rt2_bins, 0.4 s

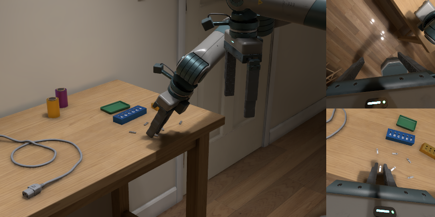R 851 -76 16, 35 -36 -86, -71 -70 0, 20. L 689 194 209, 0 0 -100, 0 -100 0, 128. Camera 1099 1224 660, -19 -90 -40, -98 21 0

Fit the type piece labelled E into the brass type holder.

0 126 130 129 130 128 128 235 128 128 128 128 128 128 0
